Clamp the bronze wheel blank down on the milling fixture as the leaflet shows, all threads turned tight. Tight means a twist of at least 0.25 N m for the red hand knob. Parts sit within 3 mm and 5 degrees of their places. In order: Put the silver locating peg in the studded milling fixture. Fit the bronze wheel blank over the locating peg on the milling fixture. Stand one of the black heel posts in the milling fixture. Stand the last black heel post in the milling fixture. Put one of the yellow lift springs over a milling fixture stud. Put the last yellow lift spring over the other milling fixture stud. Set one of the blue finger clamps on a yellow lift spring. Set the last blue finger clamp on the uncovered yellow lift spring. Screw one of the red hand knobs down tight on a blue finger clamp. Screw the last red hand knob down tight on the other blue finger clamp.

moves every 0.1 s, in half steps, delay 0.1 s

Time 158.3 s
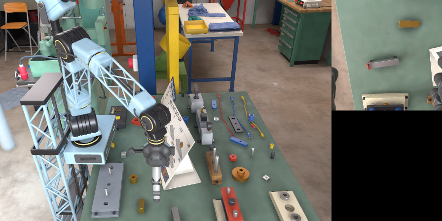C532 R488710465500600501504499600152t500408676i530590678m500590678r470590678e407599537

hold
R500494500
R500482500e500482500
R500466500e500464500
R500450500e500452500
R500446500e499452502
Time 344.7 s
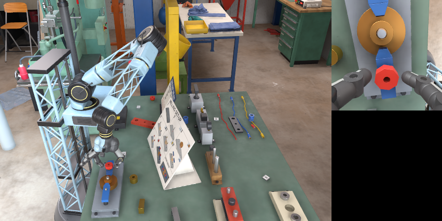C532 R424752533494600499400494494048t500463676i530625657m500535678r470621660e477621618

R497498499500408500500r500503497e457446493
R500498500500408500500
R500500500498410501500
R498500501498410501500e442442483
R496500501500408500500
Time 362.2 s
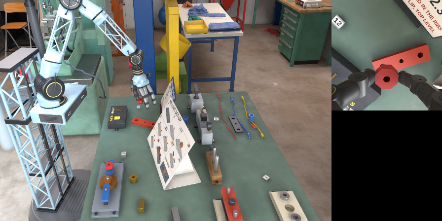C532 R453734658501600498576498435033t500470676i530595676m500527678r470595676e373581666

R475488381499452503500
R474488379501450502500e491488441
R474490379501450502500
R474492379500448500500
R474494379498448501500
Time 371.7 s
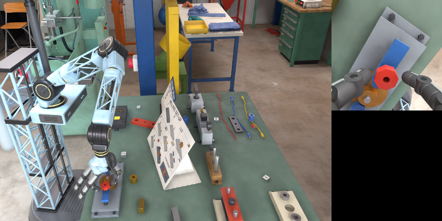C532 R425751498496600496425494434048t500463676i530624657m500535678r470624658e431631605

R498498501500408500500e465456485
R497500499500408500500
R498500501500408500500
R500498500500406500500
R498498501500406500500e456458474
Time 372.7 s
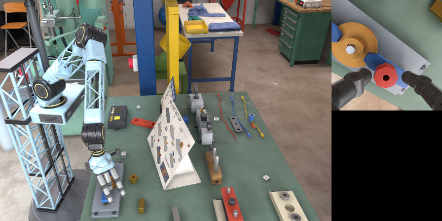C532 R425751498504600496571494430048t500463676i530625657m500535678r470625657e409611592

R500500500500400500500
R499498498500400500500e454482464
R499498498500400500500
R502500499500400500500t500503500m500497500
R499498498500398500500t500506500m500495500e461492465
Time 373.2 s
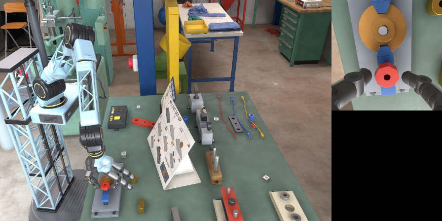C532 R425751498506600500599494510048t500464676i530625657m500535678r470625657e398607583

R497500499500398500500m500495500
R501502502501394502500t500506500m500495500
R502500499501394502500t500502499m500496499
R499498498500420500500t500510497i500495504m500484495r500495504e479500478
R499500498500460500500t500516495i500493506m500474491r500493506
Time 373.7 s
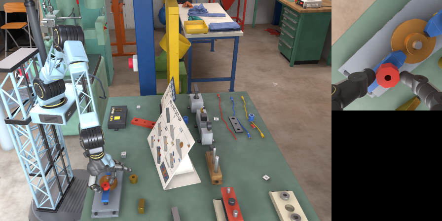C532 R425751498503600505554494584035t500471675i530622659m500529678r470622659e390606576

R498500501500518500500t500517495i500492506m500472490r500493506
R496498500500570500500t500515495i500492506m500474491r500492506
R496498501501600497500t500514495i500492506m500476491r500492506
R498498501499610498500t500513496i500492505m500477492r500492506e536504534
R499498503500610500500t500512496i500492505m500479493r500492505
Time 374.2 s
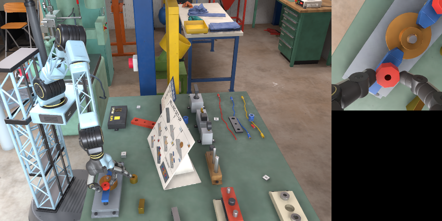C532 R425751498506600503590494543033t500472675i530611667m500529678r470612667e394606580

R501498502500608500500t500511496i500492505r500492505
R501498502500606500500i500492504m500480493r500492505
R501498502499604498500i500492504m500481494r500492505e546514538
R503498501499602498500i500493504r500493504
R503498501499600498500
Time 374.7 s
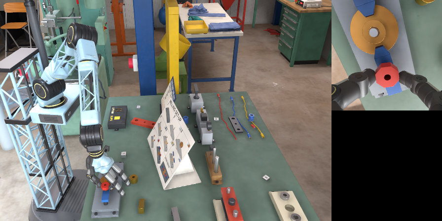C532 R425751498505600497589494455033t500471675i530600673m500527678r470600674e405609589

R503500501500598500500t500513496i500496503e548526538
R503500501500596500500
R504500499500594500500e552534536
R504498499499594498500
R506498498499596498500
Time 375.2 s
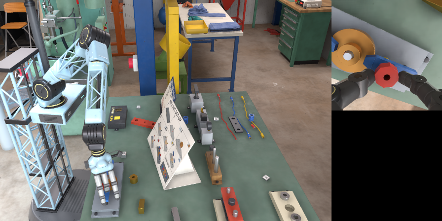C532 R425751498501600495526495404033t500470675i530596676m500527678r470598675e417616597

R506500498499596498500e550544530
R506500498500596500500
R506500498498594501500
R505500496498594501500
R505498496498592501500e539550518
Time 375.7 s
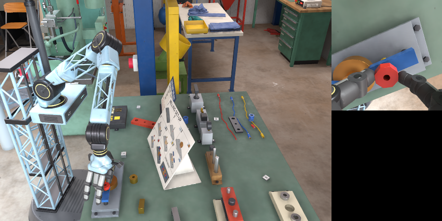C532 R425751499496600496440494420034t500470675i530596676m500527678r470598675e428627604

R504500494500592500500
R504500494499592498500e534550511
R504498494499592498500
R504500494498594501500
R502500493500594500500e523546500
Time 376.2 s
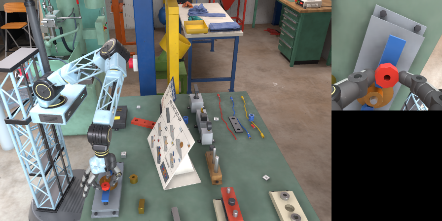C532 R425751499494600499402494480034t500471675i530596676m500528678r470598675e435638607

R502498493500596500500
R499500492500596500500
R500500494500596500500t500512497i500499500m500482494r500499500e515538494
R498500494500596500500t500511497
R498500494500596500500r500499500e512536493
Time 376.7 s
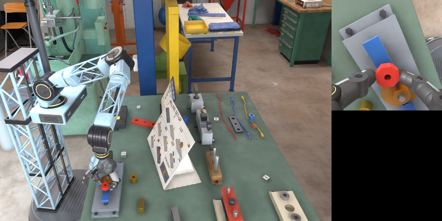C532 R426751499495600504419494559034t500472675i530595676m500529678r470597676e440648606

R496498495500596500500t500510497r500498501
R496500495500594500500e511530494
R494500496499594498500
R495500498500572500500
R495500498500538500500e503512497
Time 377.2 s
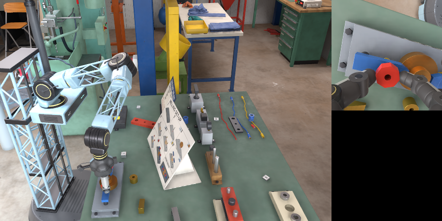C532 R426751498499600506487494599034t500471675i530595676m500528678r470595676e442654605

Rm500483494r500499500
hold
hold
R496500500500496500500t500507498m500488496
R496498500500494500500t500502499m500496499
R496498500500494500500t500499500m500500501
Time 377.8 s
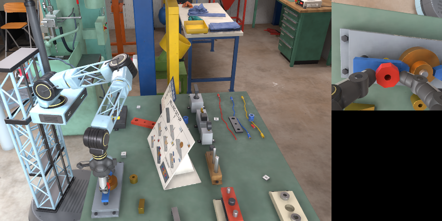C532 R426751498499600506487494599035t500471675i530595676m500529678r470594677e442655605

R497500499500488500500m500501500
R497500499500458500500t500499500
R497500499500426500500t500499500m500500499e493484498
R498498501500408500500t500496500m500502500
R501500502501404502500t500494500i500511494m500504500r500512494
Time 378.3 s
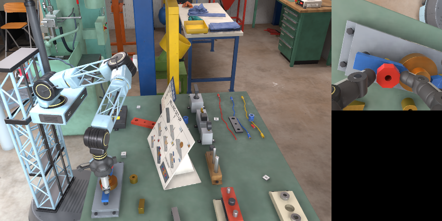C532 R425751498498600505454494589038t500469675i530595676m500531678r470594676e441652605

R501500502501404502500i500519489m500505500r500520489e491472504
R500500500500404500500i500520488m500502499r500522486
R501500502500406500500i500518488m500501500r500516489e489470506
R498498501498406501500i500512491m500499500r500512491
R501500502498406501500i500508494r500508494e485466506
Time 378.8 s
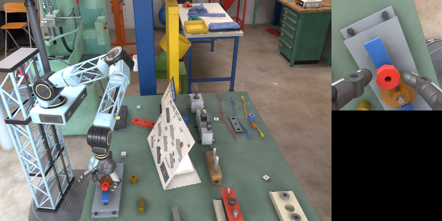C532 R425751498494600502404494526048t500464675i530618662m500535678r470618662e438644606

R500498500500404500500i500505496
R498498501500406500500r500502498e478460499
R498498501500408500500
R501500502498408501500
R501500502498408501500e472456493
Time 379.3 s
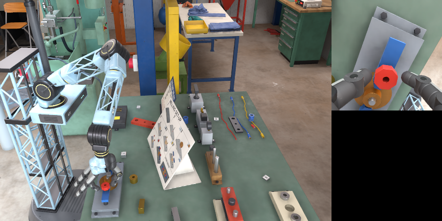C532 R425751498495600497415494447047t500464675i530625657m500534678r470624657e432633605

R498500501500408500500
R498498501500410500500
R497498499500410500500e461456482
R498498501498410501500
R500500500500408500500
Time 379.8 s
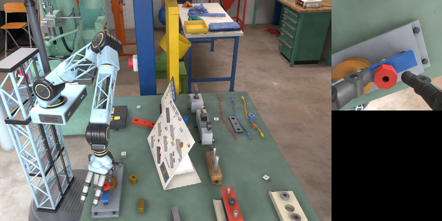C532 R425751498499600494478494403047t500464675i530625657m500534678r470625657e423622601

R500498500500406500500
R497498499500406500500e455462470
R498500501498406501500
R498500501500406500500
R497500499500404500500
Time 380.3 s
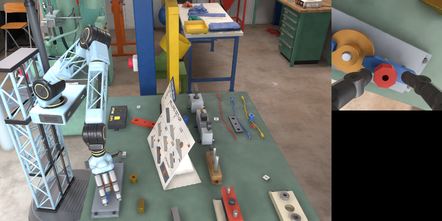C532 R425751498503600495556494418047t500464675i530625657m500534678r470625657e411612594

R497498499500402500500e457478465
R500500500500402500500
R500500500501400502500
R499500496500400500500
R499498498500398500500t500502500m500497500
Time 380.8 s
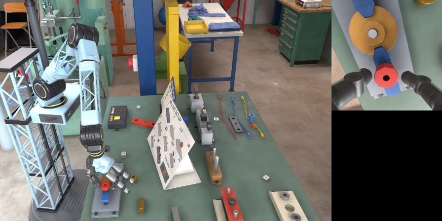C532 R425751498506600500599494489047t500464675i530625657m500534678r470625657e400608585

R500498500500396500500t500504500m500495500e462492467
R500500500500394500500m500495500
R499502498500392500500t500504500m500495500
R501500497500394500500t500504500m500495500
R499498498500424500500t500504501m500499500
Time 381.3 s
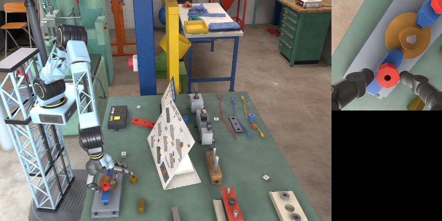C532 R425751498504600505569494572040t500468675i530625657m500531678r470625657e390606576

Rt500503500i500499500m500493498r500499501
R498498501500524500500t500509497i500496503m500482494r500494505e513502512
R499500503500574500500t500512495i500493506m500475491r500493506
R498500501500602500500t500510497i500492506m500478493r500492506
R498498501500610500500t500511497i500492506m500478493r500492506
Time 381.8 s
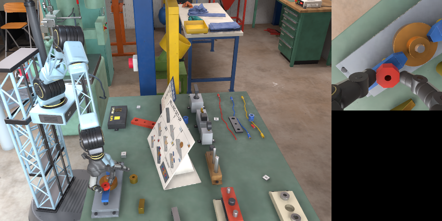C532 R425751498504600504573494568033t500472675i530620661m500528678r470619661e393606578

R498498501500608500500t500513497i500492506m500477493r500492506e540506534
R500498500500606500500t500512496i500492505r500492505
R500498500499604498500t500511497i500492505m500479493r500492505
R500498500499602498500t500510497i500492505m500481494r500492505e544514539
R500498500500602500500t500509497i500492505m500483494r500492505
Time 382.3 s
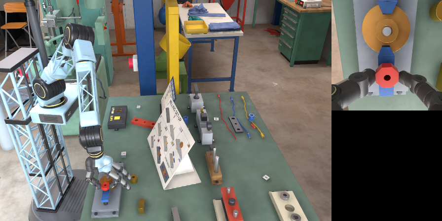C532 R425751498506600499598494483033t500471675i530607669m500527678r470607669e402608587

R502500499500600500500i500492505m500484495r500492505
R502500499500598500500i500492504m500485495r500492504
R502498499500598500500t500509498e548528538
R502500499500596500500
R502500499498596501500i500497501r500497501
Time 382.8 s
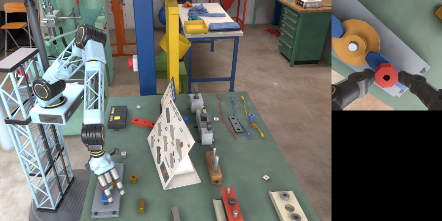C532 R425751498503600495544495410033t500470676i530596676m500526678r470596676e414615596

R502500499497596499500e551540534
R504500499499596498500m500487496
R504500499500594500500m500488496
R503500497500592500500e546548526
R503500497498592501500
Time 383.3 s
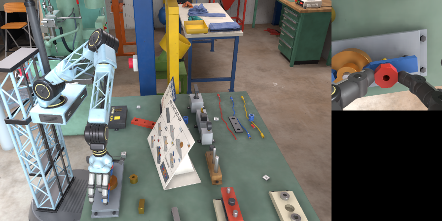C532 R425751498498600495464495407033t500469676i530594676m500526678r470594676e426625603

R503500497498592501500t500509497m500489496
R503500497500592500500e535550515
R503500497500592500500
R503500497500594500500t500510497m500487496
R502500495500594500500t500511497m500485495e526546505
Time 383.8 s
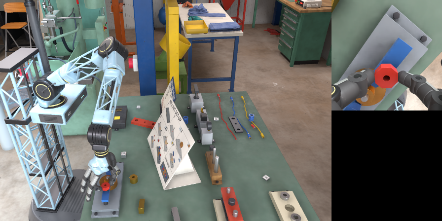C532 R425751499494600498411494454034t500470675i530594676m500527678r470594676e434637606

R502500495500592500500t500512497m500484495
R500500496500592500500
R500500496500592500500t500511497e518540497
R499500496500594500500t500509498
R499500496500594500500e516538496
